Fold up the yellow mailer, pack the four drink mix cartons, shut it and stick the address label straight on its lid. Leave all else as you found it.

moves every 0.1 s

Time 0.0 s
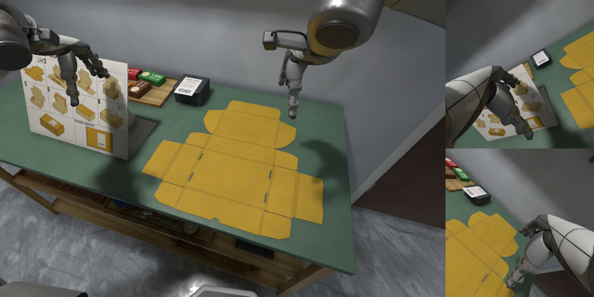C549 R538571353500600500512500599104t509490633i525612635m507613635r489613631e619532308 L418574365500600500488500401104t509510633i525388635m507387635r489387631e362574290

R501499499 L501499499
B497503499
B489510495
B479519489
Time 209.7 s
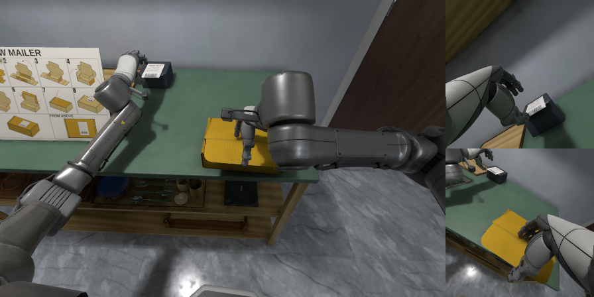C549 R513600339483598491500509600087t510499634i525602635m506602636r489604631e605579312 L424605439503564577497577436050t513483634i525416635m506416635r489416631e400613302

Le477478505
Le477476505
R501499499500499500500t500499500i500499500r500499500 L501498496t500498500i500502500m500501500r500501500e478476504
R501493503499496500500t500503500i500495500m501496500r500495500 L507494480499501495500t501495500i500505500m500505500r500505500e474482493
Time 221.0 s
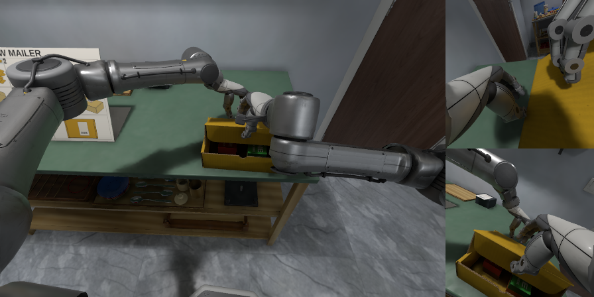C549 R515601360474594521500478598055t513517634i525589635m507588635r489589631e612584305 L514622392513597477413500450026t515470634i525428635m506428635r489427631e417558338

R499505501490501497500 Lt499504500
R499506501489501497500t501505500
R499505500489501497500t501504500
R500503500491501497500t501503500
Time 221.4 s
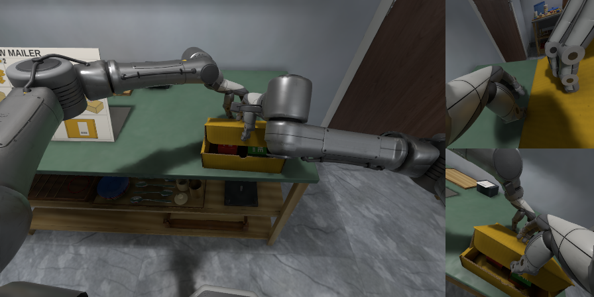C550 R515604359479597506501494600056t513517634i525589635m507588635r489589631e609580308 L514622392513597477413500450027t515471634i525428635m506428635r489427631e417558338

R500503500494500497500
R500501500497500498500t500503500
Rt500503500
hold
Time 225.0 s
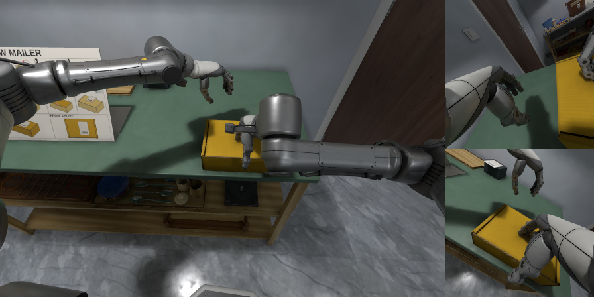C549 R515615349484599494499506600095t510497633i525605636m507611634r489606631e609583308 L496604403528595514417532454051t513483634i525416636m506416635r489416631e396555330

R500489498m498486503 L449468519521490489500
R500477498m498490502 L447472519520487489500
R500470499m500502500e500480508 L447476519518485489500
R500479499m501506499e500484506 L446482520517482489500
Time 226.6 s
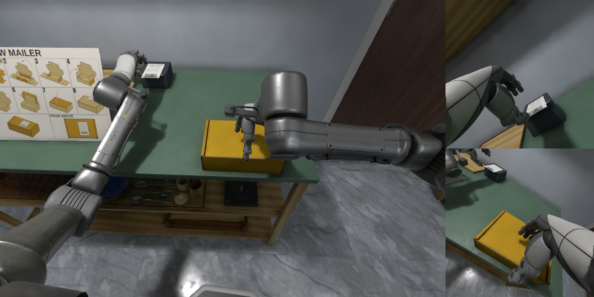C550 R514605348484598491499509600092t510497633i525605636m506605635r489606631e608576311 L423605440504565576497576435050t513482634i525416636m506416635r489416631e411619303

hold
hold
hold
Rt501505501i500497500m500497500r500496500 L501510503501495500500t501497500i500504500m500503500r500504500
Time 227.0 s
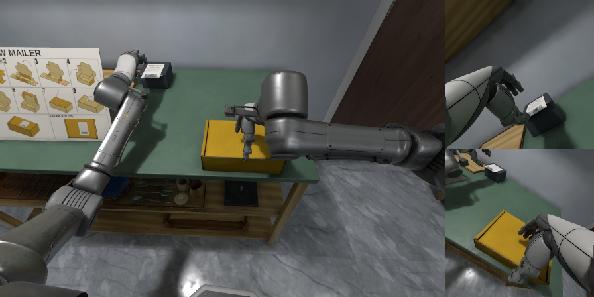C549 R514605348484598491498509600092t510497633i525605636m506605635r489606631e608576311 L423606440503564577498577436050t513482634i525416636m506416635r489416631e412619303

Rt501509501i500494500m500493500r500493500 L502521506501491500500t501495500i500505500m500505500r500505500
Rt502511501i500491500m500490500r500490500 L505527508500492500500i500505500r500505500
Rt502510500i500490500m500489500r500489500 L504524507500494501500t501496500i500505500m500505500r500505500
Rt502509500i500489500m500489500r500489500 L502517508500496501500t501496500i500505500m500505500r500505500
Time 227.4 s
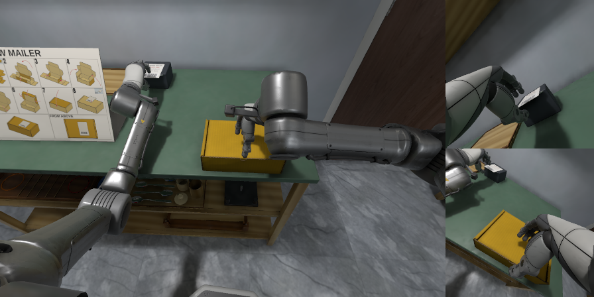C550 R514606348484598491499509600068t512509634i525594636m506594635r489594631e608576311 L424617444495564576504577436038t514477634i525423636m506422635r489422631e428623304

Rt501509500i500489500m500489500r500489500 L501509511t501496500i500505500m500505500r500505500
Rt502509500i500489500m500489500r500489500 L501504515t501496500i500505500m500505500r500505500
Rt502509500i500489500m500489500r500489500 L501500516t501496500i500505500m500505500r500505500
Rt501509500i500493500m500495500r500495500 L500499515t501496500i500506500m500505500r500505500
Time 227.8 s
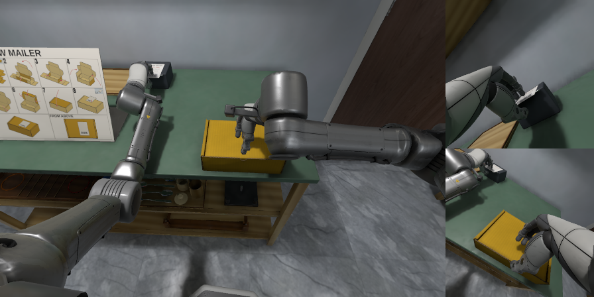C550 R514605348484598491499509600043t514520634i525580636m506580635r489580631e608576311 L424619451494564576504577436026t515472634i525430636m506429635r489429631e435619310

Rt501508500i500494500m500495500r500495500 L501499512t501496500i500506500m500505500r500505500
Rt501503500i500496500m500496500r500496500 L501499507500500500500t501496500i500506500m500505500r500505500
Ri500498500m500499500r500497500 L501499503t501496500i500506500m500505500r500505500
Rt500506499i500495499m500498499 Lt501496500i500506500m500505500r500505500
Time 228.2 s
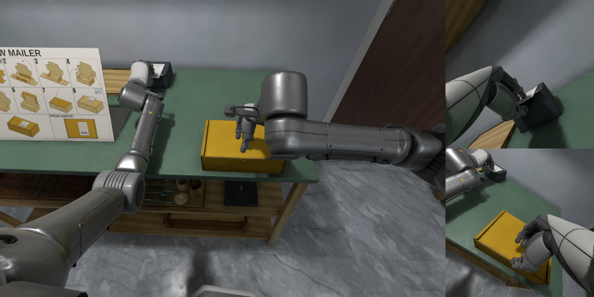C550 R514605348484598491498509600035t514525634i525575636m506576635r489576631e608576311 L425619454495564576504577436015t516467634i525437636m506435635r489435631e437616314

Rt500501500i500499500m500499500 Lt501496500i500506500m500505500r500505500
Rt500502500i500498500 Lt501496500i500500499m500505500r500505500
Rt500498500i500502500 Lt501496500m500501500r500505500
Rt500499500 Lt501496500r500506500
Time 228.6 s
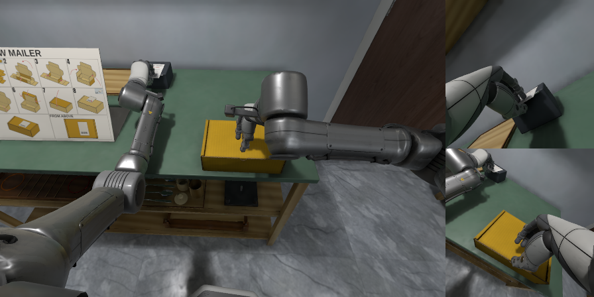C549 R514605348484598491498509600031t515527634i525574635m506575635r489576631e608576311 L425619454494564576504577436010t516464634i525438635m506437636r489441632e437615314

Lt501495500
Lt501494500i500499500m500501499r500501500
Lt501492497i499503499m500503498r500501499
Lt501492497
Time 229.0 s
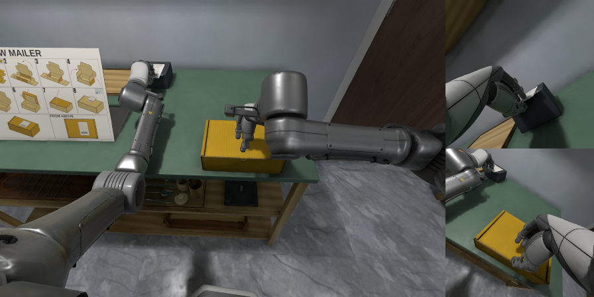C549 R514605348484598491498509600032t515527634i525575635m506575635r489576631e608576311 L425618454494564576504577436006t517461634i525438635m506437635r489441632e437616314

Lt501492497i499504499m500505499r500503499
Lt500494499r500503499
Lt500495499
Lt500495499
Lt500494498m500504498r500503499
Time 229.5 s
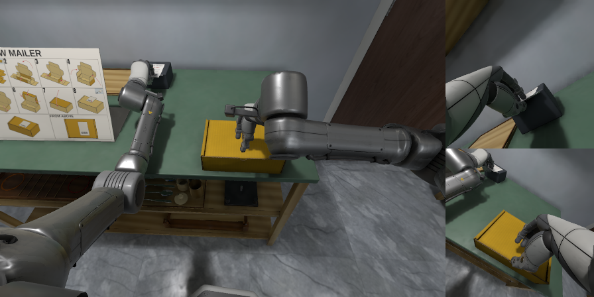C549 R514605349484598491498509600032t515527634i525575635m506575635r489576631e608576311 L425618454494564577504577436004t517459634i524440634m506438636r489442632e437616314

L500501500t500493498i500503499m500505498
L500500500t500492497
Lt500492497i499504499r500504498
Lt500491497m500506497
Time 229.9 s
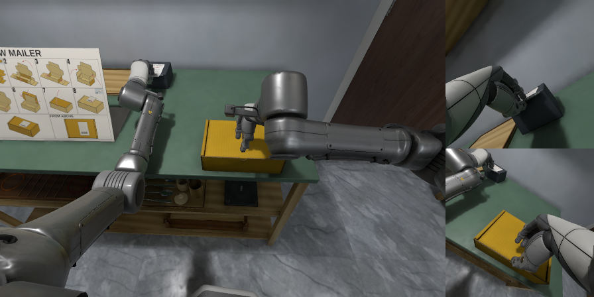C549 R514605348484598491498509600032t515527634i525575635m506575635r489576631e608576311 L425618454494564577504577436001t517457633i525440634m506439636r489442632e437615314

Lt500491497i499505498
Lt500490497
L500501499t500489496i500506498m499506497
L500498498t500489496
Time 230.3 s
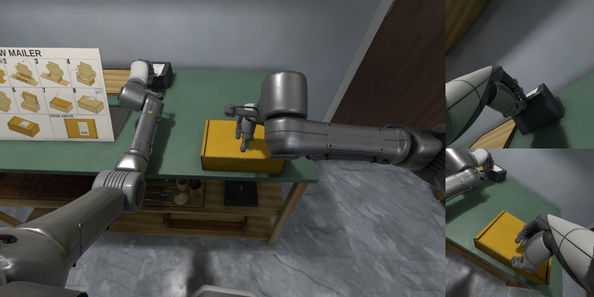C549 R514605348484598491498509600032t515527634i525575635m506575635r489576631e608576311 L425618454494564577504577436000t518456633i524441634m507439635r489442631e437615314

L500495498t500488496i499507498m500507497
L500486497t500487495r500504498
L500476494499500500500t500486495i498507497r500505498
L504463487494502500500t500485494i498509496m499507497r500502499
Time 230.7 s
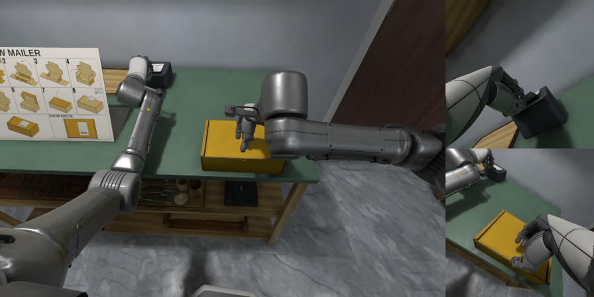C550 R514605348484598491498509600032t515527634i525575635m506575635r489576631e608576311 L425613453494565576504576435000t518454632i524442634m507442634r489446630e433615313

L512457481489504499500t499485494i498510496
L523458475488505499500t499485494
L531462472489505499500t499484493i499512495
L537466470491504499500t499483492m500507497
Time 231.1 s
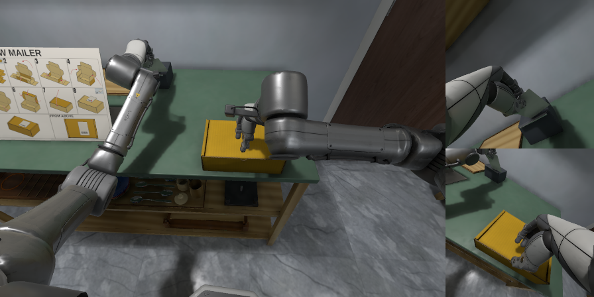C549 R514605348484598491498509600032t515527634i525575635m506575635r489576631e608576311 L433597444499575566501566425000t518454632i524442634m506443634r489446630e420612313

L540470468494503499500t499481492i498513494
L543477466t499480491m500508496r500501500
R502499500500498500500 L545482466500502499500t499479491i497514494m499509496
R510496507499488499500 L546486466502502499500t500478490i498515493
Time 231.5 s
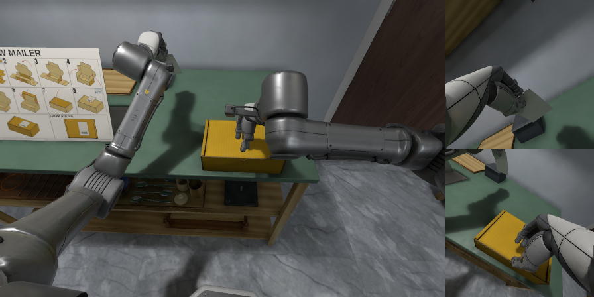C549 R514605348484598491497509600032t515527634i525575635m506575635r489576631e608576311 L451587430502578562500562422000t518454632i524442634m507443635r489446630e424615312

R518494515497476498500 L546489465503501499500t500478490r500501500
R525493521496467498500 L546493464505500499500t500476489i497516493m500510495
R529492524497463498500 L546496463506500499500t500475488m500511494r500501500e527518483
R531492525499461499500 L545498463507500499500t500474487i496516492r500502499e517515484
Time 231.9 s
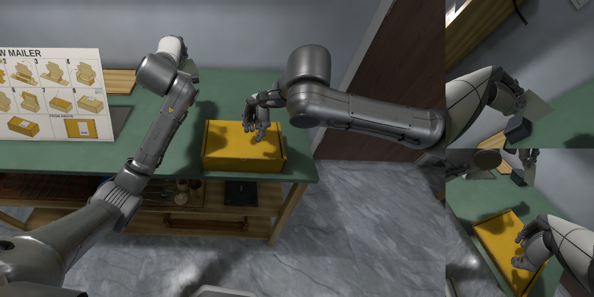C549 R524603356495598481456515588032t515527634i525575635m506575635r489576631e618567307 L470584415503574568500568426000t518453632i525443634m507442635r489447630e435623306

R531493525499460499500 L544500462507500499500t500473487i496517492m498512494e508513485
R531494525500460498500 L544502461508500500500t500472486e502511486
R530496524501461498500 L543504460509500500500t501470485i491514493m499514493e498509487
R529498522501463498500 L541506458510501500500t501469484m500514492e500510485
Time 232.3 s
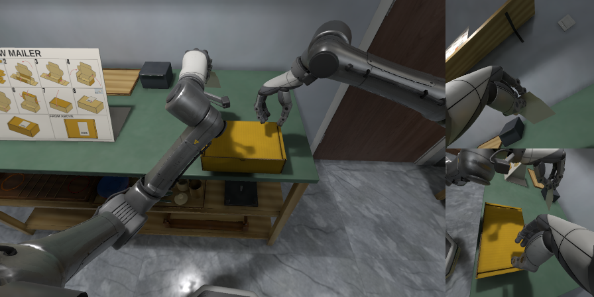C549 R538602367509598481414517549032t515527634i525575635m506575635r489576631e620558307 L489585399503565576501576435000t518454633i528444634m506442635r489449629e437628300

R527499519501465497500 L540507457511501500500t501470484i493517491e501510485
R522500514501471497500 L539508456511501500500t501472485i499522489m498512494e501509486
R516500509500478498500 L537509455511501500500t500472485m500511494e498506490
R508500505500488498500 L534510454512501500500t500472485i494520490m500513493e497505492
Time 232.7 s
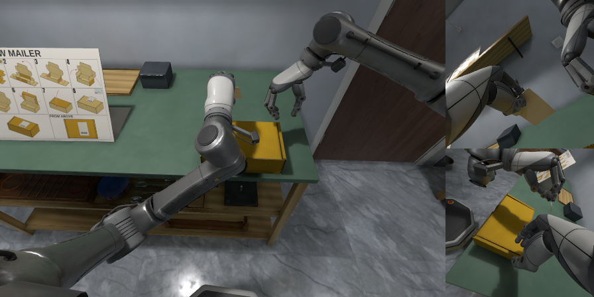C549 R548602374518598487403519512032t515527634i525575635m506575635r489576631e615556311 L503587383503554584500584446000t518453632i526443635m505443635r489449629e437632293

L530510456512501501500t500472485e501507488
R500499499 L524509462510502501500t500472485e504508486
L518507469507502501500t500472485i495521489e504507488
R499499499500500500500 L510504482504501500500t499472485
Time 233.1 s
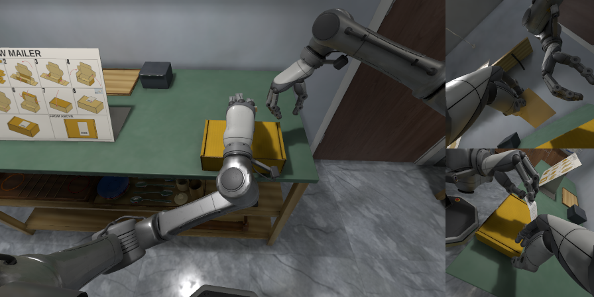C549 R549602375520597488402521505032t515527634i525575635m506575635r489576631e614556312 L515591366504540592499592460000t518453632i525443635m503443635r489449629e438635288

Lt499472485
Lt499472485
Lt499472486
Lt498472486m503513492
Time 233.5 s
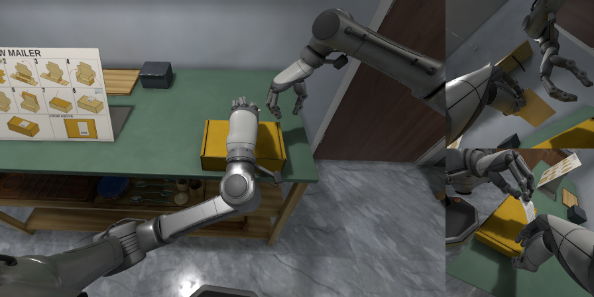C549 R549602375520597488402521505032t515527634i525575635m506575635r489576631e614556312 L517591363504538592499593462000t518453632i525443635m503443635r489449629e438635287

Lt498472486
Lt498472486m500513493
R499499499 L499499499t498472485m496511494
Lt498472485
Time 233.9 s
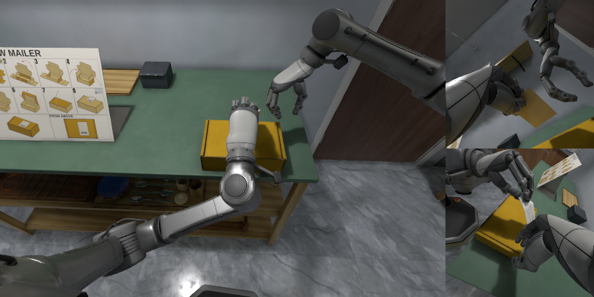C549 R549602375520597488402521505032t515527634i525575635m506575635r489576631e614556312 L517591363504538592498593462000t518453633i525443635m506443635r489449629e438635287

Lt498472486m499513493
L499499499t498472486
Lt498472486
L501502497500498500500t498472486m502513492
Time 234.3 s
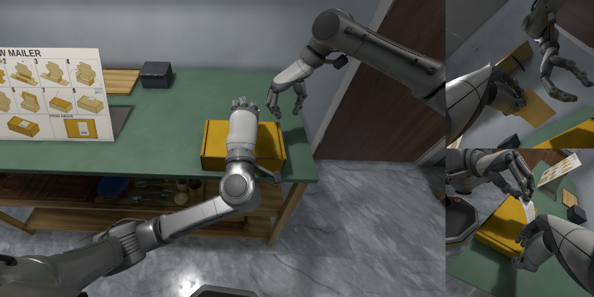C549 R549602375520597488402521505032t515527634i525575635m506575635r489576631e614556312 L517591363504538592498593462000t518453633i525443635m503443635r489449629e438635287

L504508494500495500500t498472486m502513492
L506513492500493500500t497473486m500513493
L507515491501493500500t497473486m498512493
R499499499 L506515491500494500500t497472486i495521489m501513492
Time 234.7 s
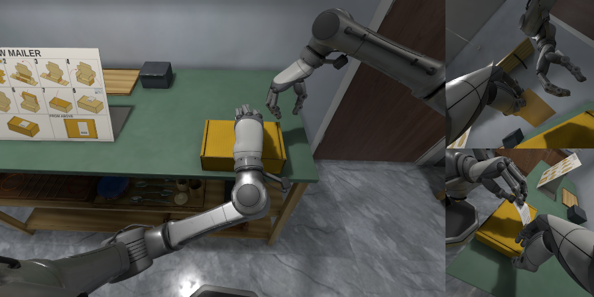C549 R549602375520597488402521505032t515527634i525575635m506575635r489576631e614556312 L519596360496537593502593463000t518453633i525443635m505443635r489449629e443637284

L504515492500496500500t497473486
L501515491500498500500t497473486m500513493
L499515490t497473486m503514492
L499516490t496473486i496522488
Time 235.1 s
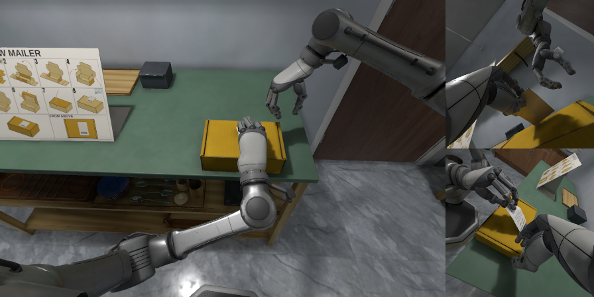C549 R549602375520597488402521505032t515527634i525575635m506575635r489576631e614556312 L520602357493537593503593463000t518453633i525443635m503444634r489450628e445639280

L499516491t496473486m501512493e495502495
L499515491t496472486m497509495e495501496
L498516492t496472486
L498513494t496472486m498510495
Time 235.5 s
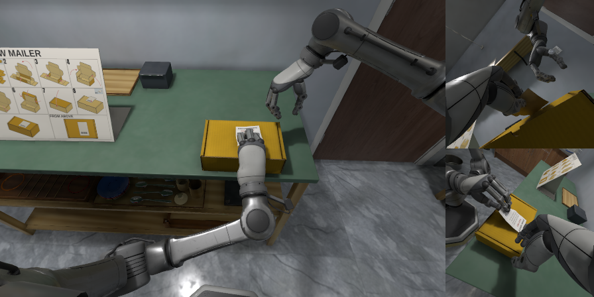C549 R549602375520597488402521505032t515527634i525575635m506575635r489576631e614556312 L520610353493537593503593463000t518454633i523443634m508444635r489449629e442640277

L499506497t496472486m498511494
Lt496472486
Lt496472486
Lt495473486
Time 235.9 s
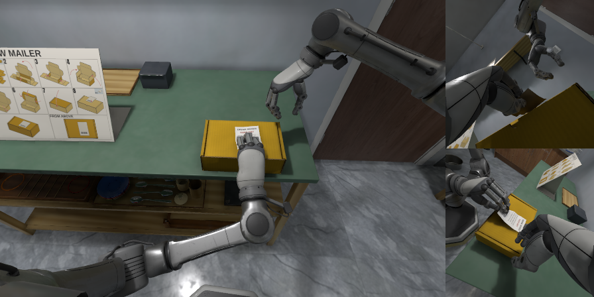C549 R549602375520597488402521505032t515527634i525575635m506575635r489576631e614556312 L520612353493537592503593463000t518454633i523443634m507444635r489449629e442640276

R489500499 L499498500t495473486
R472502498 L499497500t495473487
R460504498 L498497501500501500500t495473487
R457505498 L496497503500503500500t495473487
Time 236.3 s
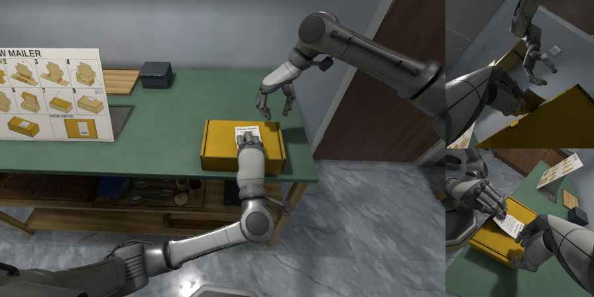C549 R539603375520597488402521505032t515527634i525575635m506575635r489576631e608557316 L519612353493538592503593463000t518454633i523443634m507444635r489449629e442640276

R463507498 L496499503500503500500t495473487
R473512497 L497501502500503500500t495473487
R484516495 L498502501t495473487
R491517495 Lt495473487
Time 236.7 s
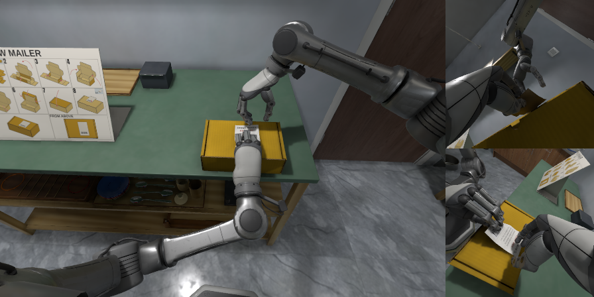C549 R527609374520597488402521505032t515527634i525575635m506575635r489576631e602561319 L519612354497538593501593462000t518454633i523443634m507444635r489449629e439640277

R495514496 L500500500t495473486
R498512497 Lt495473486
R499509498 Lt495473486
R499507499 Lt495473487
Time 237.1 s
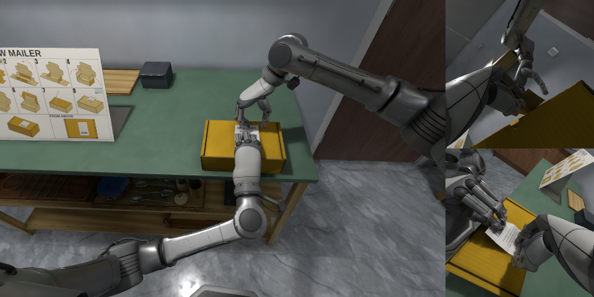C549 R526614373520597488402521505032t515527634i525575635m506575635r489576631e601564318 L519612355497538593501593462000t518454633i523443634m507444635r489449629e438640277

R500505499 Lt495472487
Lt495472486i497520489m498512493
R501502497m500503502 L500500500t495472486
R501502492m500504502 Lt495472486
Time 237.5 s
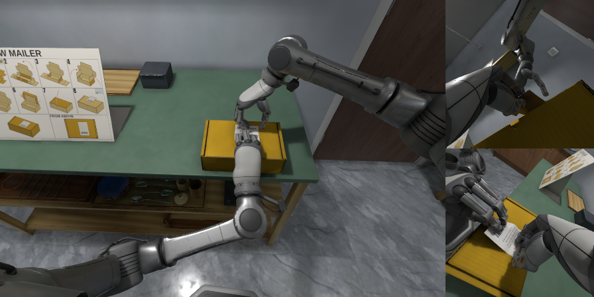C549 R526615373520597489402520505031t515527634i525575635m506573634r489576631e601565318 L519612355497538593501593462000t518454633i525444634m505443635r489449629e439640278

R500502488 L500500501t495472486i496518491m500513493
R500501485m500505502 L499500502t495472486m501514492
R500503484 L499500503t495472486i496518490
R500505485499499499500i501504501 Lt495472486i498520489m499513493
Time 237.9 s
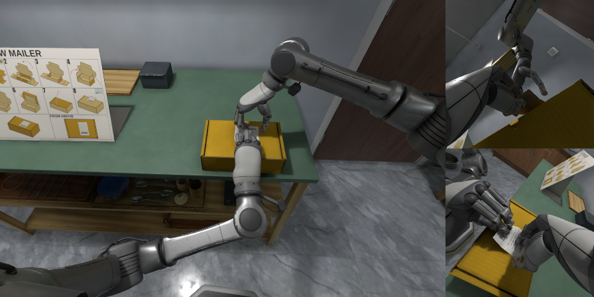C549 R526614368519597489402520506030t515527634i524571634m506576636r489576631e604565317 L519613355497538592501593462000t518455633i523444634m510443635r489449629e438640278

R500506489i501506502m501502501 Lt495471485m496512493
Ri502508503 L500499502t495471486i496518490r500501500
Ri502509503m501502501 Lt495471485m499514492
R501506495i503511503 Lt495471486i496517491m497513493r500502499
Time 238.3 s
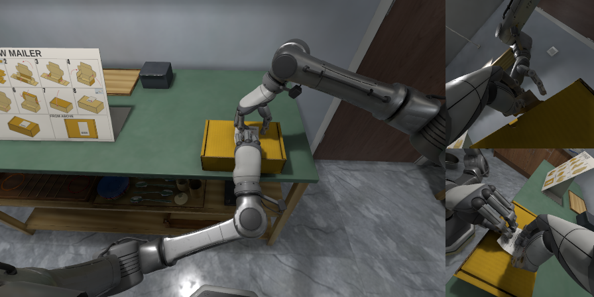C549 R525615366519597489402520505029t515527634i524569634m507575635r489576631e605566316 L519613355497538592501592462000t518455633i526445634m508442635r489449629e439640278

Ri503511503 Lt495471485i495515492m498514492r500502499
Ri503512503m500502501 Lt495471486
Ri503513502 Lt495471486i498519490
Ri502514502 Lt497484494i502512495m498508496r500501500
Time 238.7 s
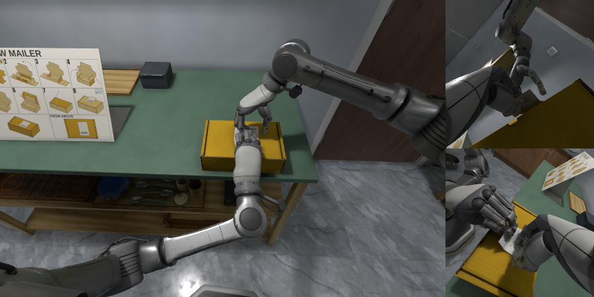C549 R526614366519597489402520505030t515527634i525570635m507576635r489576631e605566316 L519613356497538592501592462000t518456633i520444634m508443635r489449629e439640278

Ri502515502 L499497501t500499500i501501500m498501500r501500500
Ri502516502 L499495501t500501500i500499500m498499500r500499500
L499493501
Ri502515502 L499493500t500498499i500499500m499499500r499499500
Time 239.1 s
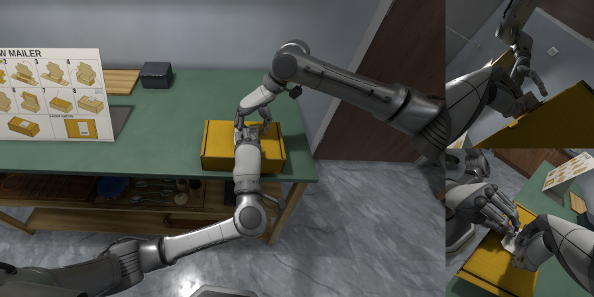C549 R526615366519597489402520505031t515527634i525573635m507575635r489576631e605566316 L519612356497538592501592462003t517461634i522443634m506441636r489447630e439639278

Rm500502502 L499493498i500499500m499499500r500499500
Ri502515502 L499494497501501500500t501498498i500495500m499494500r500494500
L498496495501503500500t500502498i501490500m500490499r500487500
L498498493500505500500t499505498i502487501m501488500r500483501
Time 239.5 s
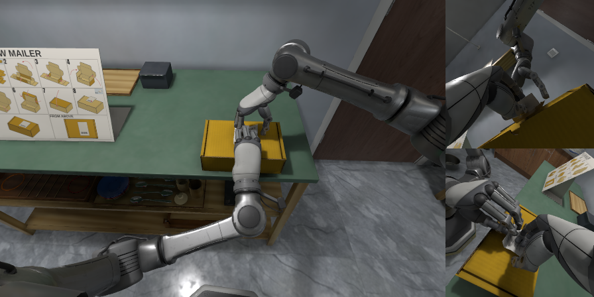C549 R525615366519597489402520504033t515527634i525576635m507575636r489576631e605566316 L519610356499537593500593463015t515469635i522438634m505436635r488441630e437639278

L498500491500506500500t500503498m501492500r500487501
Rm500502501 L498500490500507499500
R500505498i501510502 L497500488500509500500
Ri500507501 L498500486500510500500t501494499r500499500e478496502
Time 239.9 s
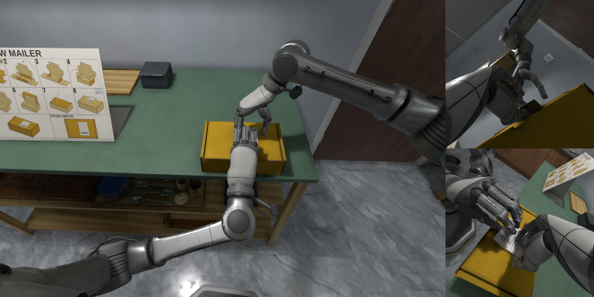C549 R525615365519597488402520504035t515527634i527581636m507574636r489576631e606566316 L518611352509537592496593463032t514477634i524428635m506428635r488428631e430639278

Ri499505501 L498499485500509500500t501493499
Ri498504500 L498497479500510500500t501493498
Ri497502500 L497494473500513500500t501492498
R502505498i497501500 L487488474499512500500t502491498
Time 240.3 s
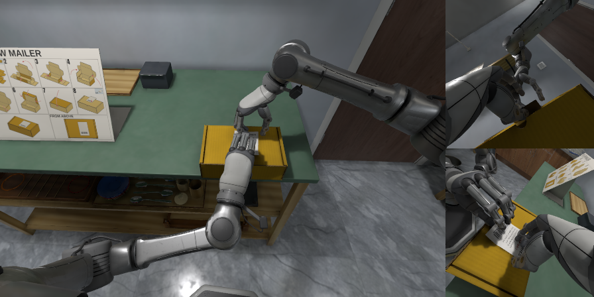C549 R525614365519598488402519504035t515526634i526581636m507574635r489576631e606566316 L518611346523537590490593464032t514476634i524428635m506428635r488428631e420637278

R501504496i497500500 L470482480499508500500t502490498e458488496
R501504491i498499500 L458479486500505499500t502489498e451484495
R502505487i498498500m500502500 L453477490500503499500t502488498e449479494
R502507484i499498500m500499499 L453477491500503500500t502489498e449475492
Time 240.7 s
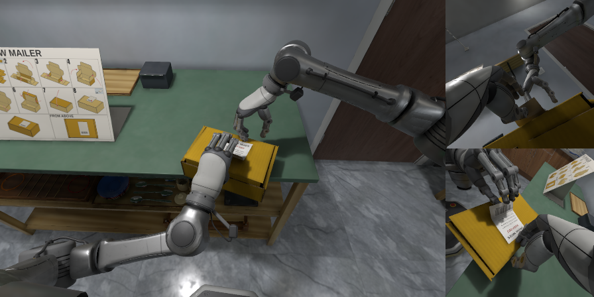C549 R525614362519598488402519504035t515526634i524579636m507577636r489576631e607566315 L504603339532537587488593465024t516468633i524428635m506428635r488427631e401630275

R502506483i500498501 L454479492500503501500e448471491
R501506481i500499501 L455479492500503500500t500499500e447466490
R501505480i501502501 L456479491500503500500t500501501e447460488
R501505481 L466483493501502500500t499503501
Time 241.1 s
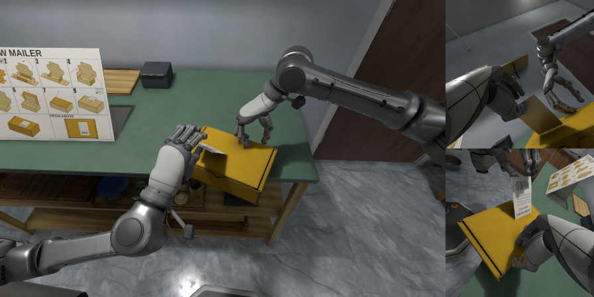C549 R525615355519597489402520505030t515526634i523572635m506573634r489576631e611567312 L484594336536538585485592465020t516464633i524428635m506428635r488427631e378616271

R501504483 L484492496t499504501
R501505487i502505501 Lt499504501
R502505492 Lt499504501
R502504495i502504501m500504502 Lt499504501
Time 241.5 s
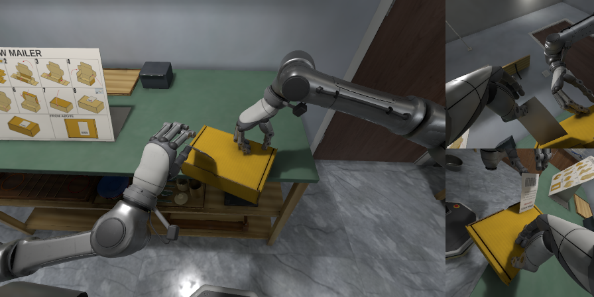C549 R525615351520597489402520505031t515526634i524574636m506573634r489575631e613567311 L480592335537538585485593465024t515469634i524428635m506428635r488427631e373611269

Ri502505501
Rm500505502 Lt500502500
Lt500502500
Ri502505501m501505503 Lt500501500
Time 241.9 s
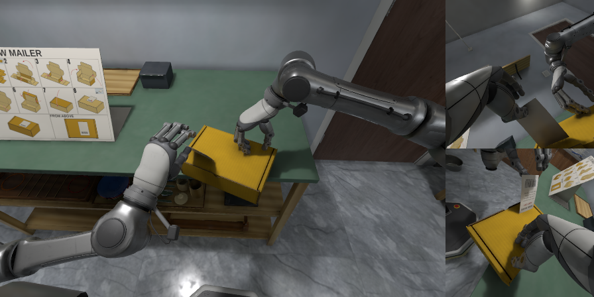C549 R525615351520597489402520505031t515526634i525574636m506573634r489575631e613567311 L480592335536537585485593465027t515472634i524428635m506428635r488427631e373612269

Rm501506503
hold
Ri501505500m501507503
Ri500505500 Lt500499500
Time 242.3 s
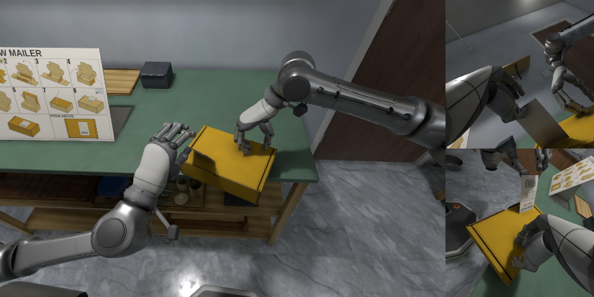C549 R525615351520597489402520505031t515526634i526575636m506573634r489576631e613567311 L480592335536537585485593465028t515472634i524428635m506428635r488427631e373612269

Rm501508503 L501500500
hold
hold
Rm501509503
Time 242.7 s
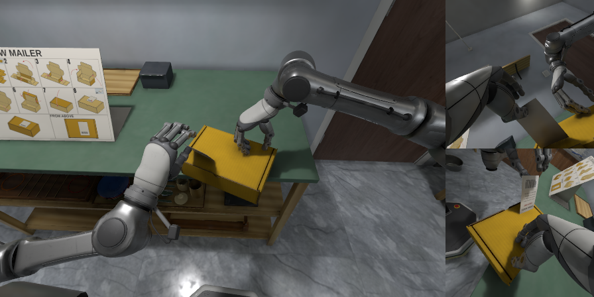C549 R525615351520597489402520505032t515526634i526576635m506573634r489576631e613567311 L480592335536537585485593465027t515472634i524428635m506428635r488427631e373612269

Ri499502500
R501502498m501510504
R502491498i499501501
R505479497i500499501 Lt500499500
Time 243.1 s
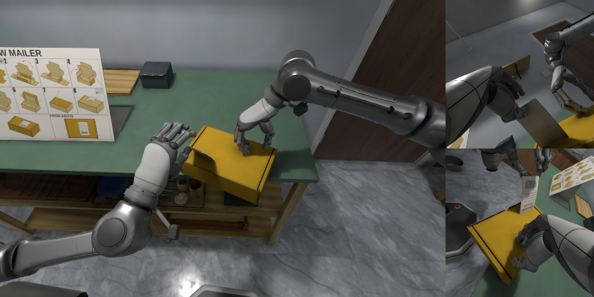C549 R525614350520597489402521504036t515527634i525578636m507579637r489576631e613566311 L480592335536538585485593465027t515471634i524428635m506428635r488427631e373612269

R517473495i500497500m500502500
R530474493m499494497
R540478492m499493497
R545481492
